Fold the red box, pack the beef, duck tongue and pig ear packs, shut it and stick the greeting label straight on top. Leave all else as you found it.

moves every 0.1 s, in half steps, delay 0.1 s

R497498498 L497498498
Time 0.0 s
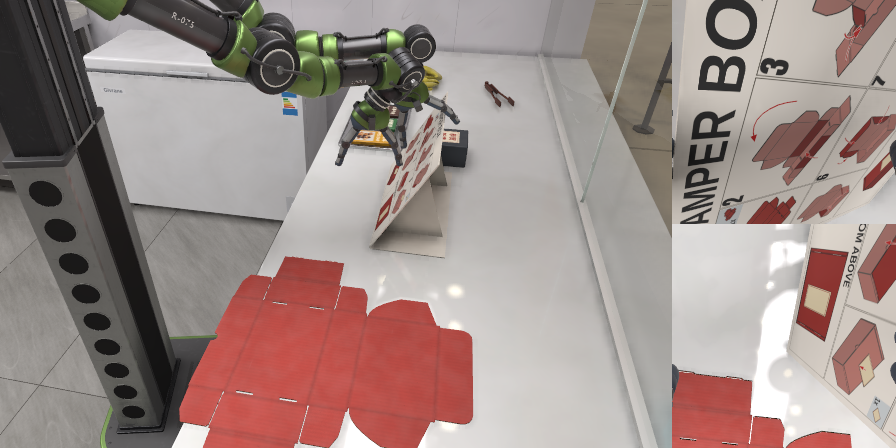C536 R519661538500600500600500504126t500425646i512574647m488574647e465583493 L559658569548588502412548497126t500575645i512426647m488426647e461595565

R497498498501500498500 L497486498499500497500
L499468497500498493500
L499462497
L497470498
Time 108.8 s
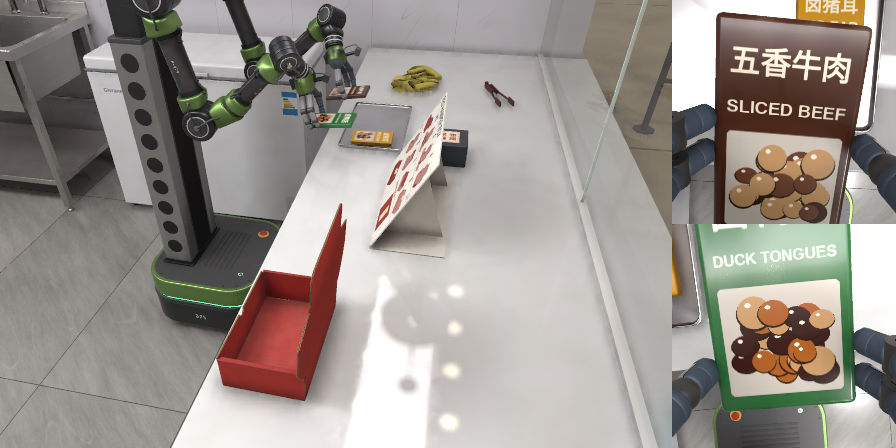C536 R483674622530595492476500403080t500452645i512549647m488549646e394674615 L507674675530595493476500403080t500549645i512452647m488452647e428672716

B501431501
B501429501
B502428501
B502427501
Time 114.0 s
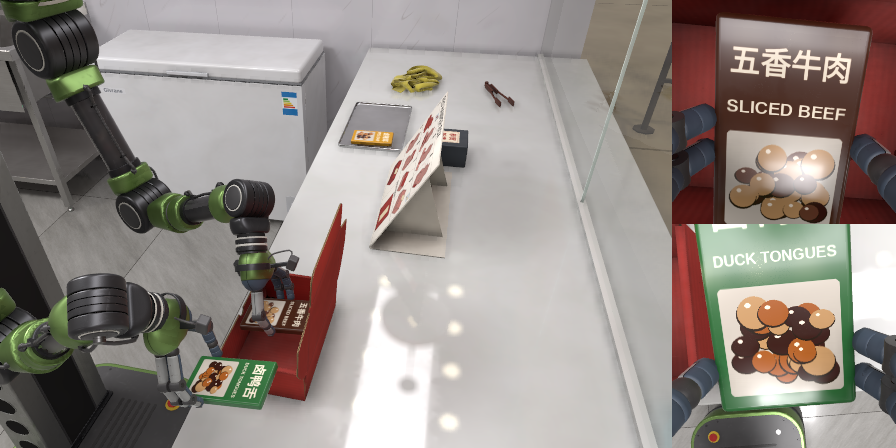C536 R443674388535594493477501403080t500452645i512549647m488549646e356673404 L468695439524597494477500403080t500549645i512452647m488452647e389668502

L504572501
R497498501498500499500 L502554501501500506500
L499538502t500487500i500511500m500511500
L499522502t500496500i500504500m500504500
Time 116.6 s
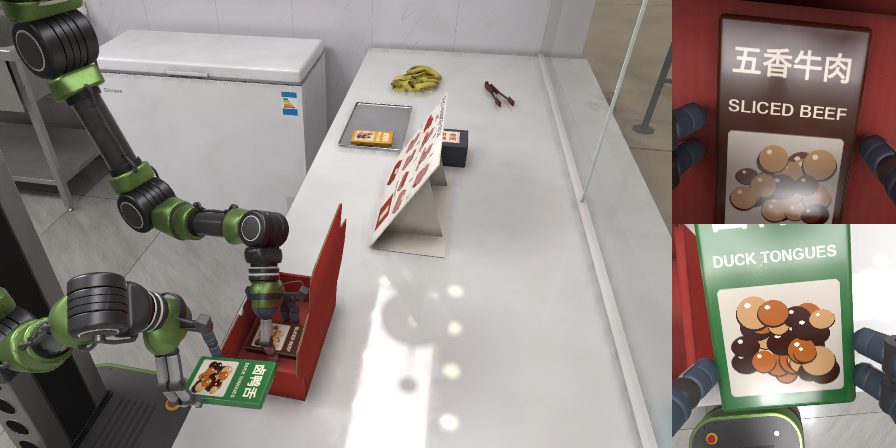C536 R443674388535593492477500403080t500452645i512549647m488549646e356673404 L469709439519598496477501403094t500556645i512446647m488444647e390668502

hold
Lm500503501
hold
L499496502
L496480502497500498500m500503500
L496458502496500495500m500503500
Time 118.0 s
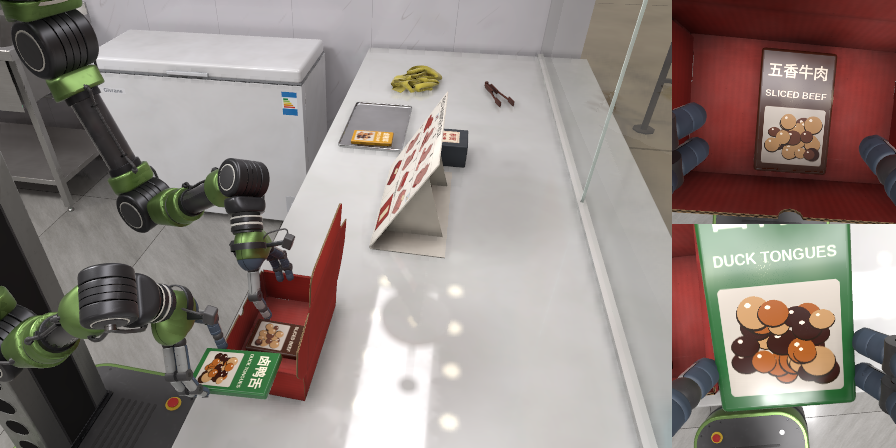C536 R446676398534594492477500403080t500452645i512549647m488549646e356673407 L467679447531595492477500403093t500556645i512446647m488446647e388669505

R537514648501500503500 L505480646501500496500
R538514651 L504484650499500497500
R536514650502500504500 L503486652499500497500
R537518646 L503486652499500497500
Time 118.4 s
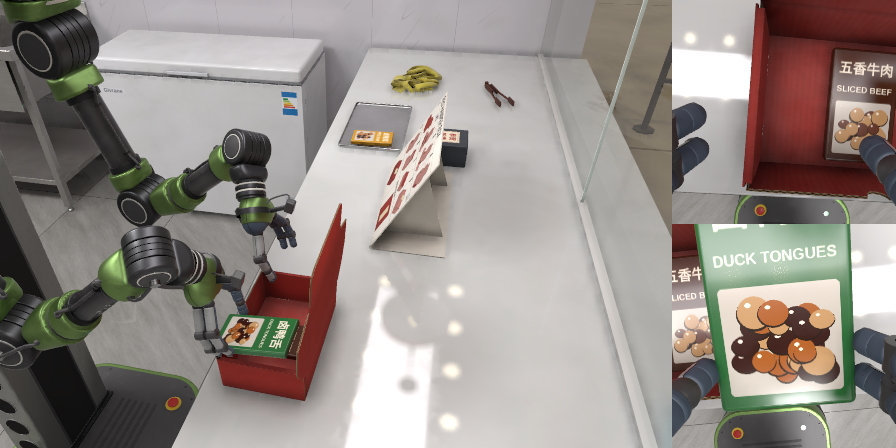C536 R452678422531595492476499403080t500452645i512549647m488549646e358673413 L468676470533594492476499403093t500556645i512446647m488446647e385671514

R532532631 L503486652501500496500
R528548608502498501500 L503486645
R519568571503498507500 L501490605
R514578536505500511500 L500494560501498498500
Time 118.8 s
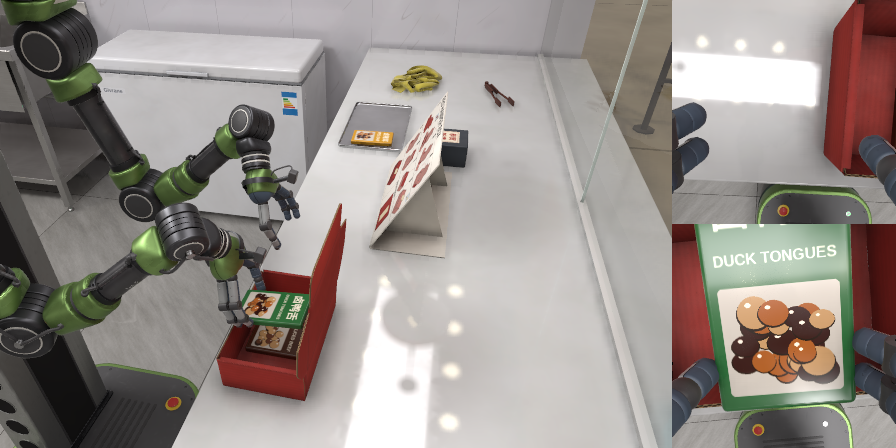C536 R457685440529595492477499403080t500452645i512549647m488549646e360672418 L469675493535593491476499403093t500556645i512446647m488446647e383672520

R512586511506500516500
R511586498506500516500
R508574496505500513500
R504558498 L498498499
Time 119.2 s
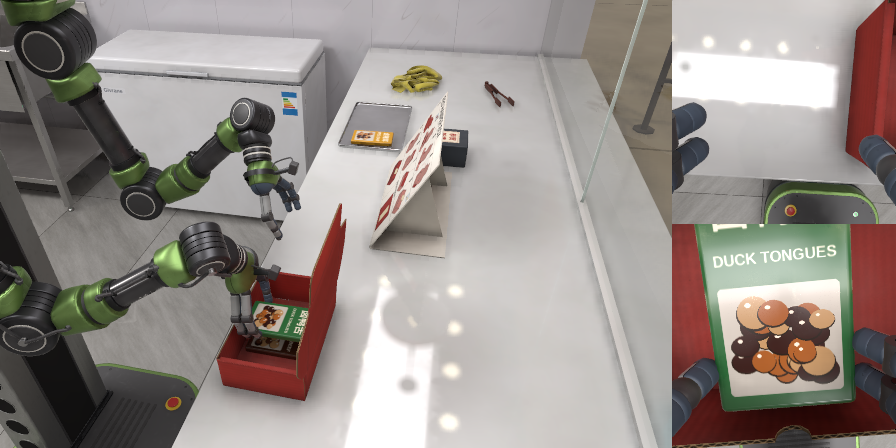C536 R459699442521598495477500403080t500452645i512549647m488549646e361671418 L469674496535593492477500403093t500556645i512446647m488446647e383672521

R498540499
R497528501501500503500t500513499i500490499m500489500
R497516501t500504500i500497500m500496500
R498508499500500500500t500499500i500501500m500501500
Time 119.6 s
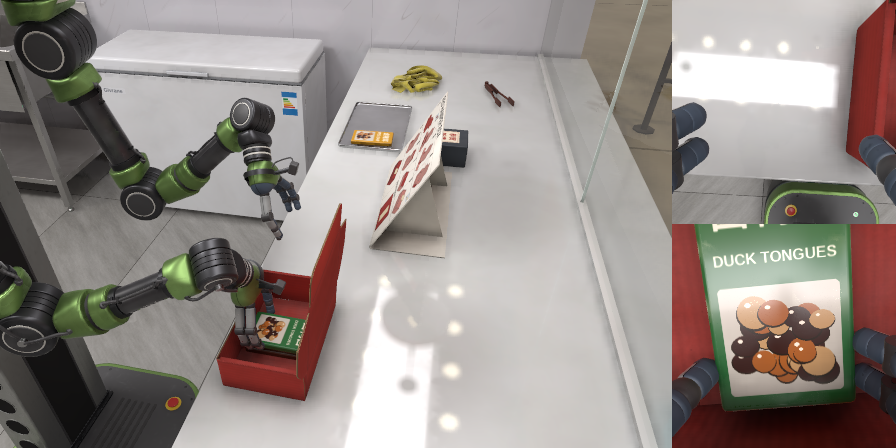C536 R459705442518598496477500403081t500451645i512549646m488549646e361672418 L469674496535593492477500403093t500556645i512446647m488446647e383672521

Rt500498500i500502500m500502500
Rt500497500i500503500m500503500
Rt500496500i500504500m500504500
Rt500494500i500504500m500504500
Rt500496500
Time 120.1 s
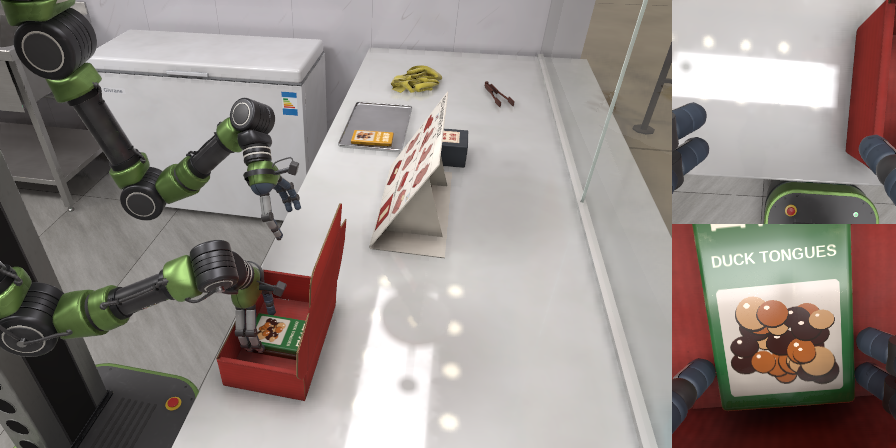C536 R459705441519598496477500403088t500447645i512553647m488553646e361672418 L469674496535593492477500403093t500556645i512446647m488446647e383672521

Ri500501500
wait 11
R498480499 L499498497
R498458499 L503498492
R498424499 L507498483
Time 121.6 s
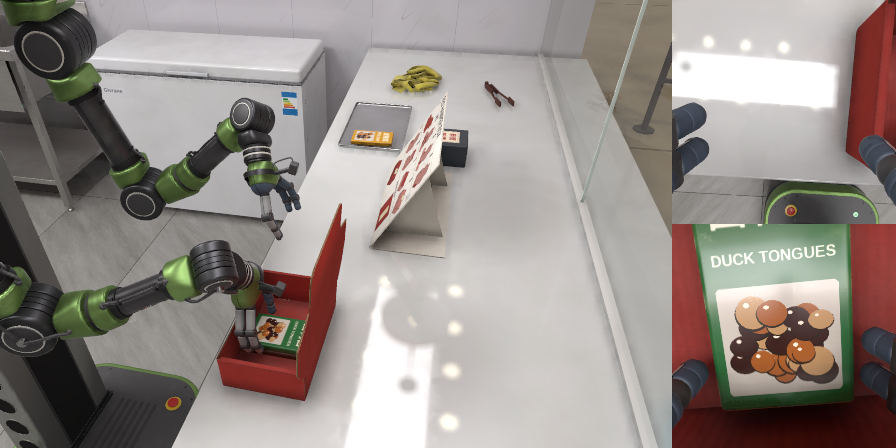C536 R459704441519598496477500403093t500444645i512554647m488554646e361671418 L469674495535593492477500403093t500556645i512446647m488446647e383672521

R498400496 L511498473501500503500
R500390483498500499500 L517498464
R500394464499500497500 L523498455501498506500
R503414427497498493500 L525498449
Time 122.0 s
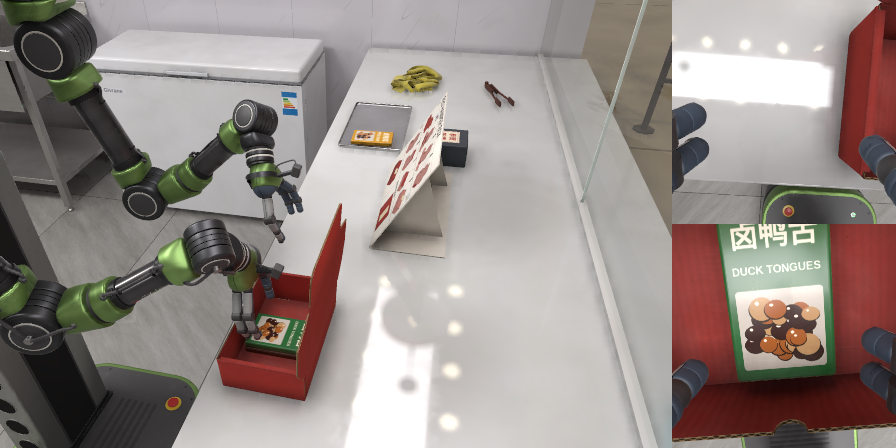C536 R459689440519598495477500403093t500444645i512554647m488554646e366670418 L471674491534594492477500403093t500556645i512446647m488446647e386671519

R504434394498498489500 L526498448501498506500
R505448371497498486500 L523498452
R506458364497498486500 L520496460
R506466381496498488500 L513498470
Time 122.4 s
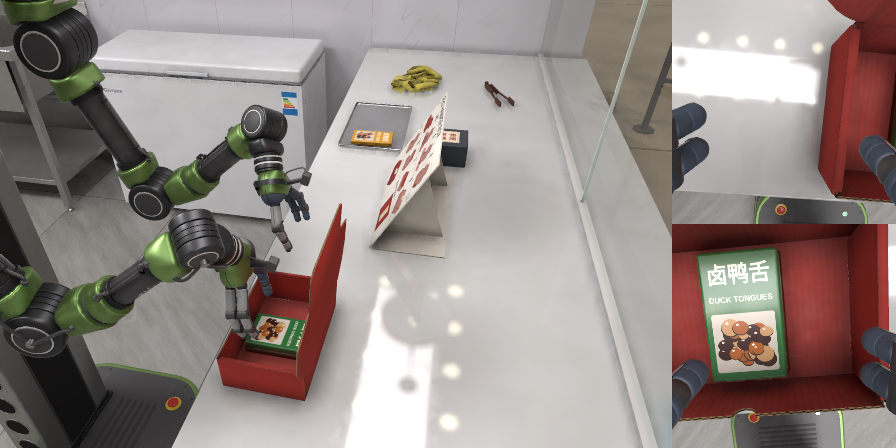C536 R460678424525597495478501403093t500444645i512554647m488554646e368669412 L475674484531595493478500402093t500556645i512446647m488446647e392669516

R504474406497500491500 L509498480500500500500
R500482442497500493500
hold
L498498499
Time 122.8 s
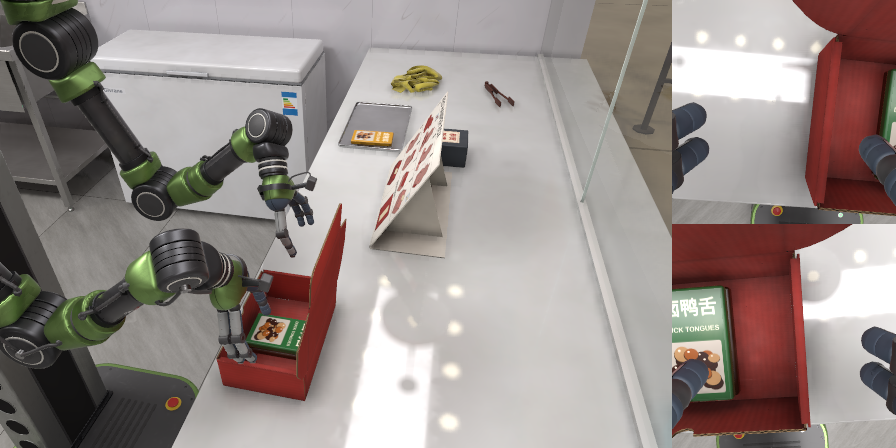C536 R461675410530595494478501402093t500444645i512554647m488554646e369668408 L477674480531595493478500402093t500556645i512446647m488446647e393669515

R499498497
hold
hold
hold
B500503500
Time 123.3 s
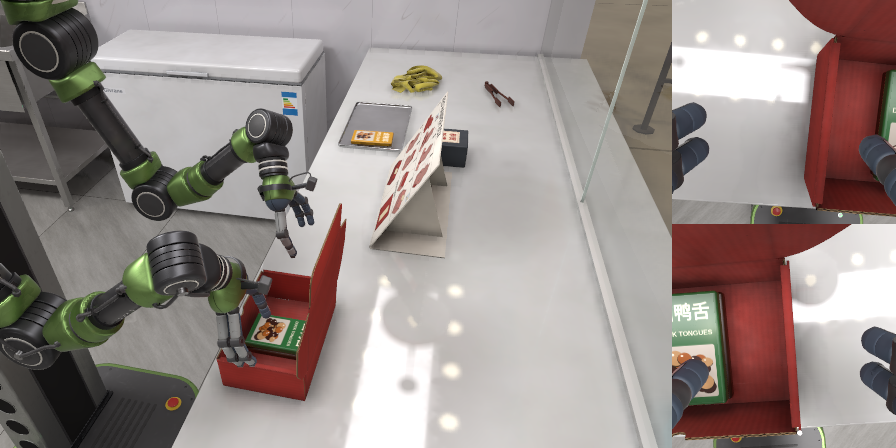C536 R462674409530595494478500402093t500444645i512554647m488554646e369668408 L477674480531595493478500402093t500556645i512446647m488446647e393669515

R497498501 B500508500
B500515500
L499500504499500502500 B499521500
B499527500
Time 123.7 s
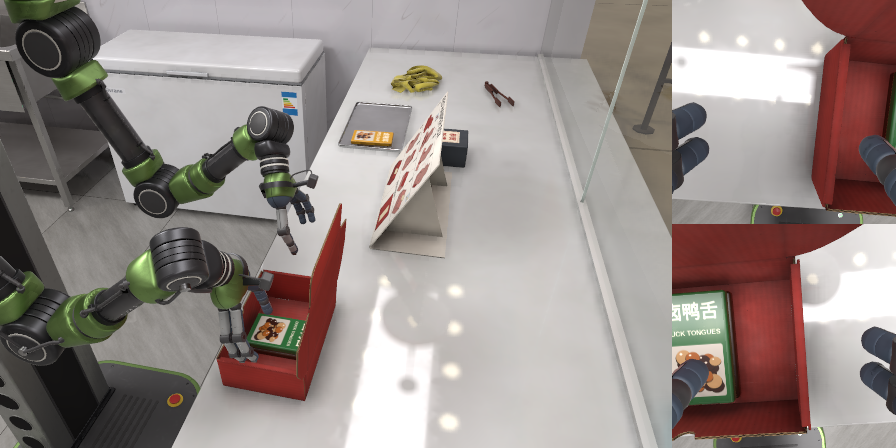C536 R463674414530595494478501402093t500444645i512554647m488554646e371668414 L478674485531595493478500402093t500556645i512446647m488446647e394669521

B499533500
B499539500
B499543500
B499548500
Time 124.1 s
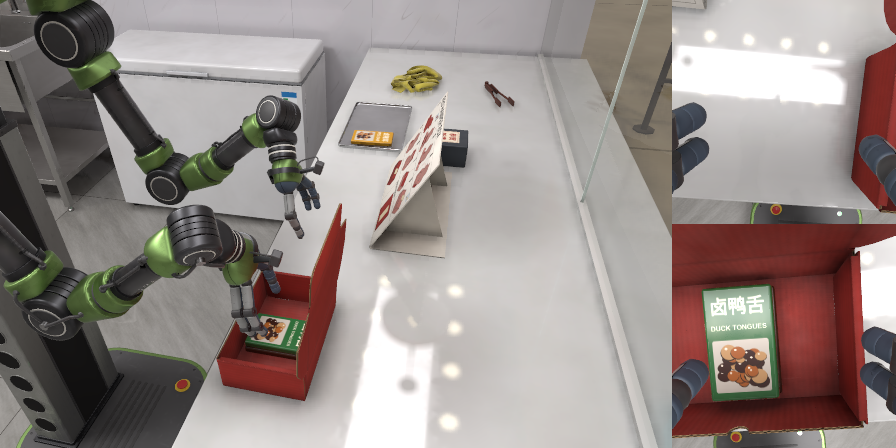C536 R466674430530595494478500402093t500444645i512554647m488554646e374668429 L481674501530595493478500402093t500556645i512446647m488446647e397669536

B499553500
B499557500
B499560500
B499564500
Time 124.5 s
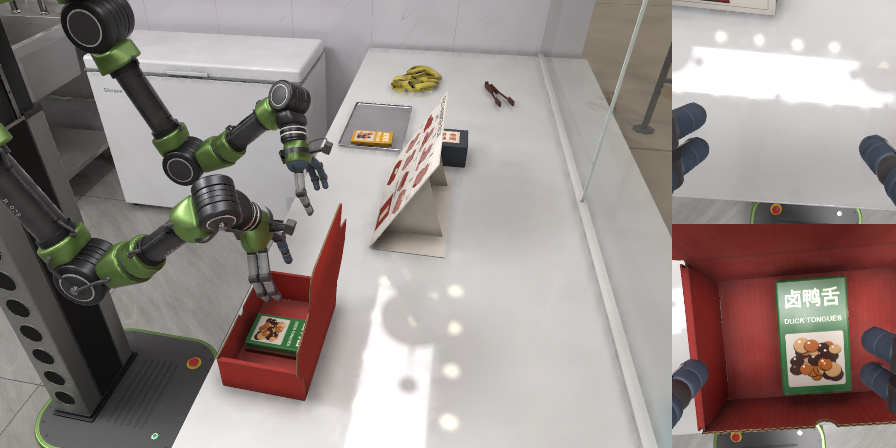C536 R471674454530595494478500402093t500444645i512554647m488554646e379668453 L486674525530595493478500402093t500556645i512446647m488446647e402669560

B498567499
B498570499
B498572500
B498573500
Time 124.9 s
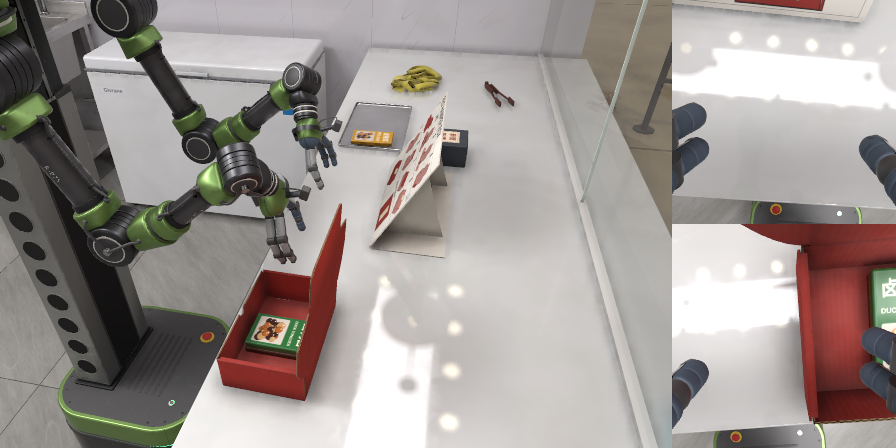C536 R476674483530595494478500402093t500444645i512554647m488554646e384668482 L492674554530595493478500402093t500556645i512446647m488446647e408669589

B498573500
B499574500
B499574500
B498574500
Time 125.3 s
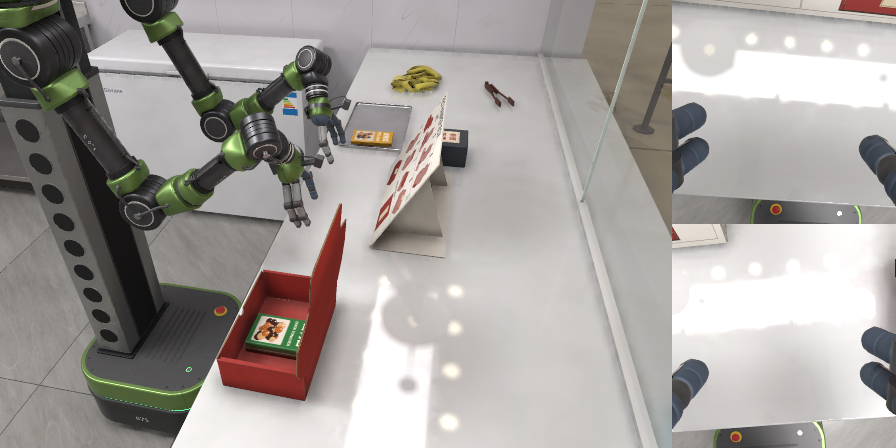C536 R483674514530595494478500402093t500444645i512554647m488554646e391668513 L499674585530595493478500402093t500556645i512446647m488446647e415669620

B498572500
B499571500
B499568500
B498566499
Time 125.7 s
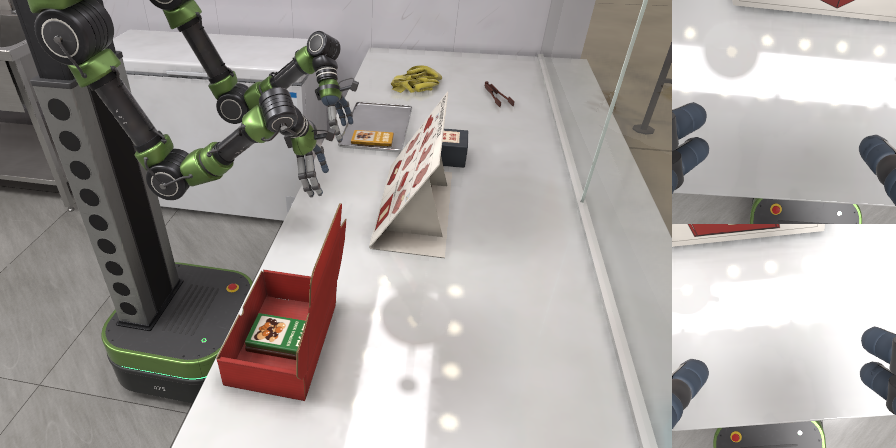C536 R489674544530595493478500402093t500444645i512554647m488554646e397668543 L505674615530595493478500402093t500556645i512446647m488446647e421669650

B498563499
B499559500
B499555500
B499551500
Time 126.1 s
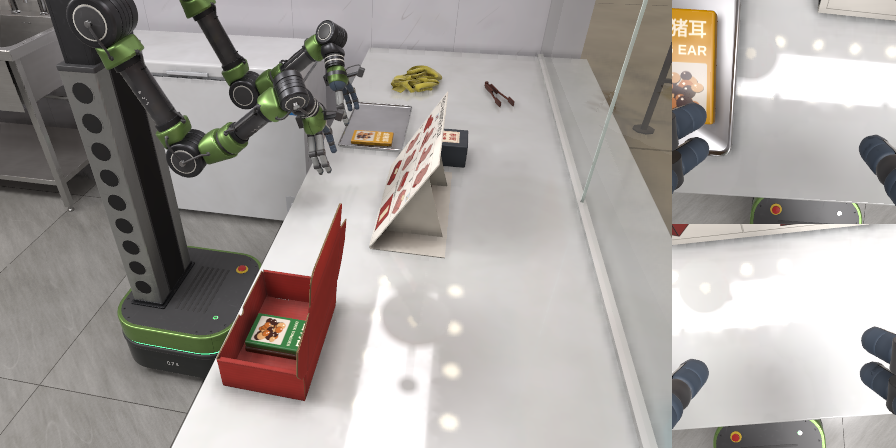C536 R494674569530595493478500402093t500444645i512554647m488554646e402668568 L510674640530595493478499403093t500556645i512446647m488446647e426669675

B499546500
B499540500
B499535500
R498498496500500500500 B499530500
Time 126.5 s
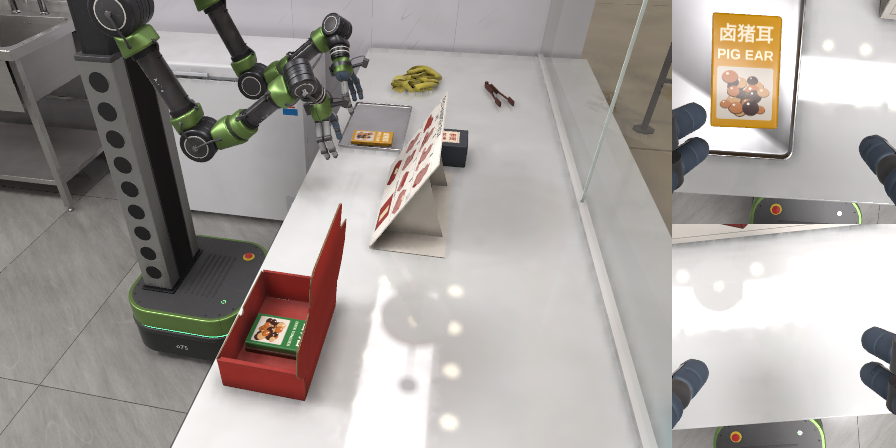C536 R498674587530595493478500402093t500444645i512554647m488554646e406668586 L514674658530595493478499403093t500556645i512446647m488446647e430669693

B499524500
B500518500
R497500498 B500512500
B500506500
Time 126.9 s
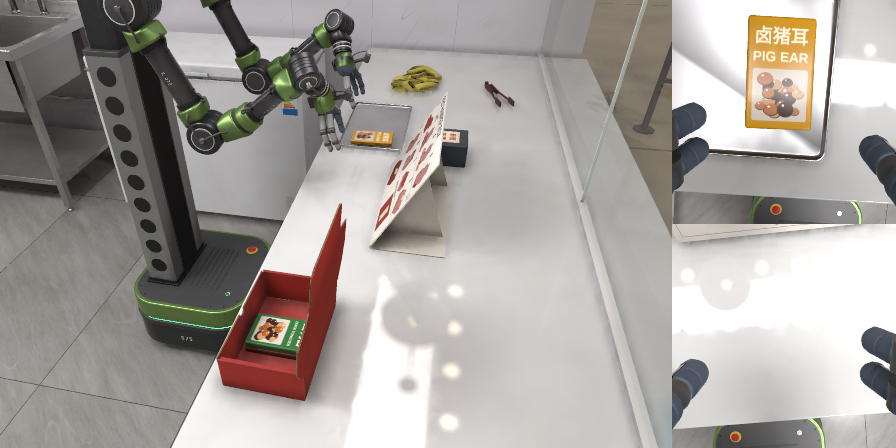C536 R500674595530595493478500402093t500444645i512554647m488554646e408668594 L516674666530595493478499403093t500556645i512446647m488446647e432669701

hold
hold
hold
hold
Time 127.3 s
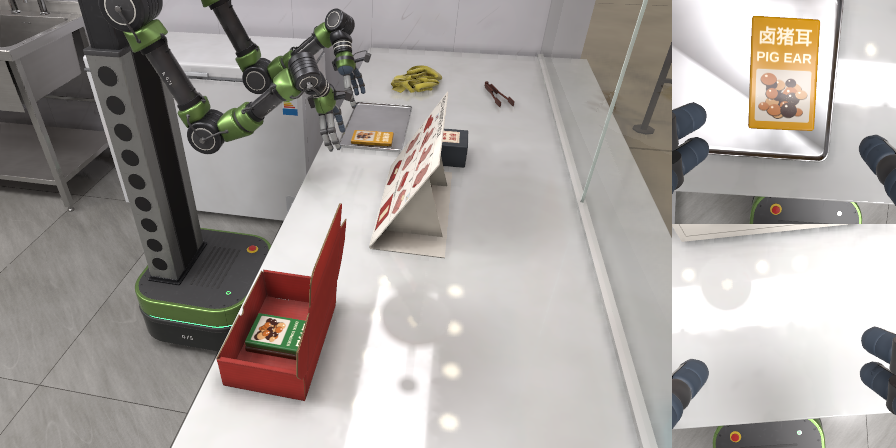C536 R499674595530595493478500402093t500444645i512554647m488554646e407668594 L515674666530595493478500403093t500556645i512446647m488446647e432669701

hold
L511514498501498503500
L526532494501498506500
L548558487502496511500
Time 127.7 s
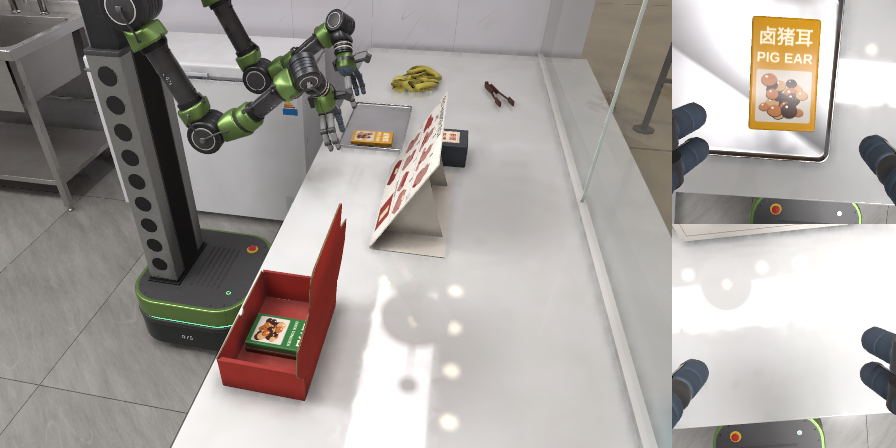C536 R499674595530595493478500402093t500444645i512554647m488554646e407668594 L517676666529595493478500402093t500556645i512446647m488446647e432668701

L564578483503494514500
L563578485504494515500
L554564488502494511500
L532540492
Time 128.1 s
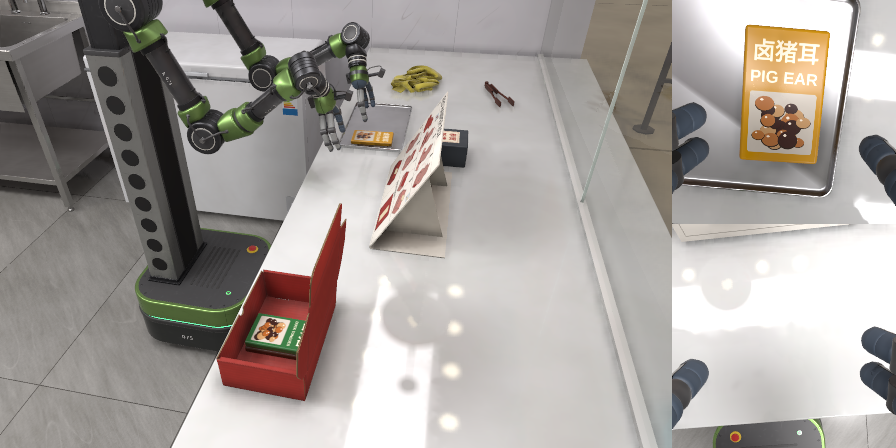C536 R500674595530595493478500402093t500444645i512554647m488554646e407668594 L527688663521598496481500402093t500556645i512446647m488446647e439665699

L515520496501498503500
hold
hold
hold
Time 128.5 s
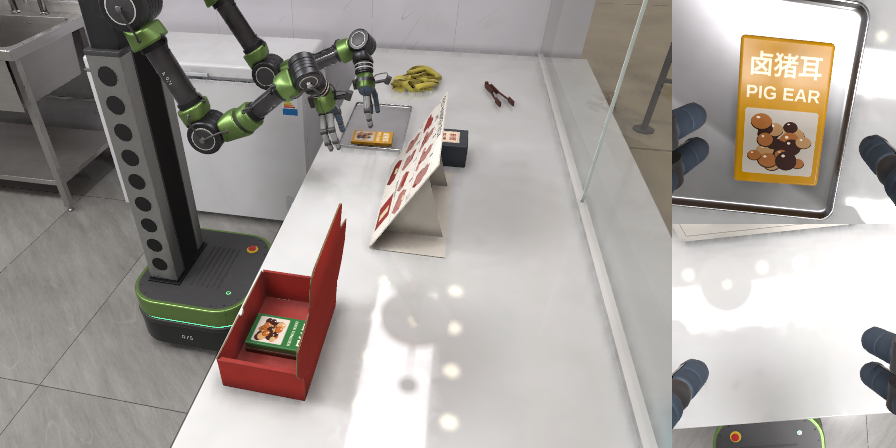C536 R500674595530595493478500402093t500444645i512554647m488554646e407668594 L529691663520598496482500402093t500556645i512446647m488446647e441664699

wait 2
L499512502502500501500
L500528500501500503500
L502552501501500506500
L503568499502500508500
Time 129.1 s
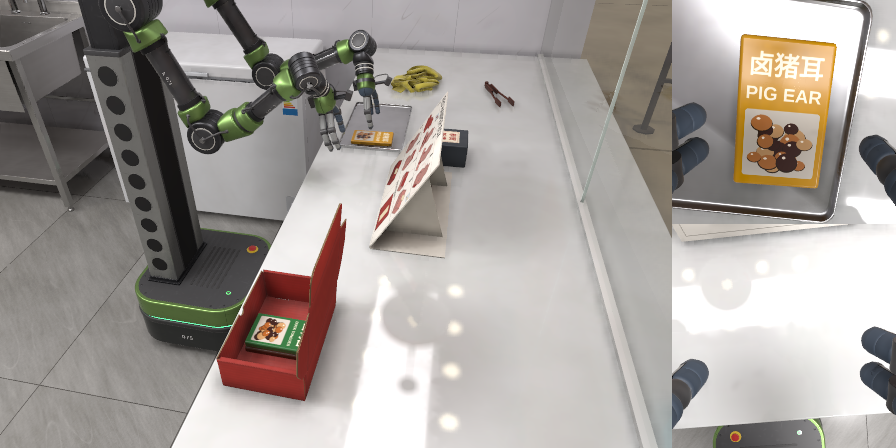C536 R500674595530595493478500402093t500444645i512554647m488554646e407668594 L529693663519598496482500402093t500556645i512446647m488446647e441664699

L502570501
L500562500
L497550501
L497540501
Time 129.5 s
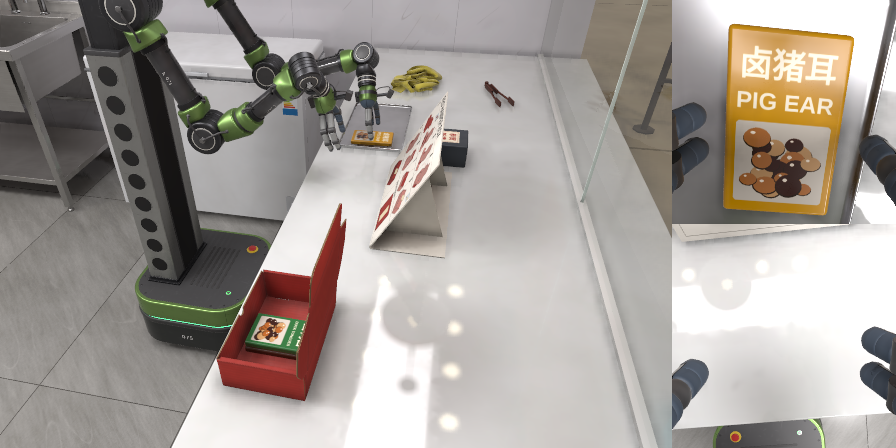C536 R500674595530595493478500402093t500444645i512554647m488554646e407668594 L530704663516599497482500402093t500556645i512446647m488446647e440664699

L497526501500500500500
hold
hold
Lt500496500i500504500m500503500
